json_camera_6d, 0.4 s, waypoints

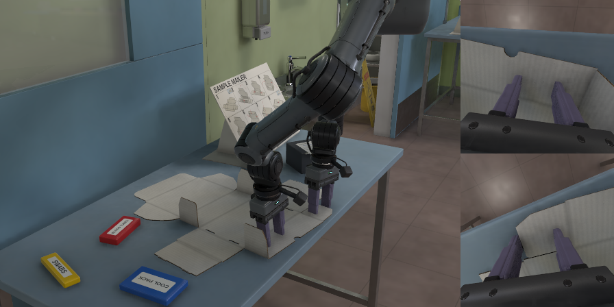R 252 148 1536, -2 95 32, -71 21 -67, 50. L 107 207 1383, 12 88 47, -66 42 -63, 47. Base. Camera 1574, -2 -93 -37
{"right": {"position": [0.252, 0.148, 1.536], "rotation": [0.701, 0.245, -0.670, -0.713, 0.210, -0.669], "gripper": 0.050}, "left": {"position": [0.107, 0.207, 1.383], "rotation": [0.745, 0.232, -0.626, -0.657, 0.420, -0.626], "gripper": 0.047}, "base": [0.000, 0.000, 0.000]}

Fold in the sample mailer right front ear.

{"right": {"position": [0.247, 0.146, 1.531], "rotation": [0.734, 0.061, -0.676, -0.672, 0.204, -0.712], "gripper": 0.048}, "left": {"position": [0.108, 0.213, 1.384], "rotation": [0.746, 0.230, -0.625, -0.654, 0.432, -0.622], "gripper": 0.048}, "base": [0.000, 0.000, -0.001]}
